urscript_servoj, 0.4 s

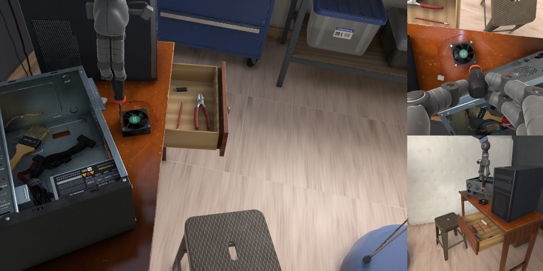R joints 122 59 -139 65 -76 24 35, 780 -804 922, 3 2 -100, 54 84 3, 22, tips 0 -20 174, 15 24 177, -15 25 177. Torso joints 600. Camera 1034 -144 1470, -42 -51 -75, -82 56 8
servoj([2.1362, 1.0340, -2.4291, 1.1318, -1.3239, 0.4152, 0.6029])
rq_move(217)
set_thumb([0.000, -0.020, 0.174])
set_index([0.015, 0.024, 0.177])
set_middle([-0.015, 0.025, 0.177])
set_torso([0.600])

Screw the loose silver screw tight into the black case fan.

servoj([2.1734, 0.9806, -2.5648, 1.1160, -1.2603, 0.5184, -0.1446])
rq_move(243)
set_thumb([0.000, 0.008, 0.160])
set_index([0.015, 0.000, 0.168])
set_middle([-0.015, -0.001, 0.167])
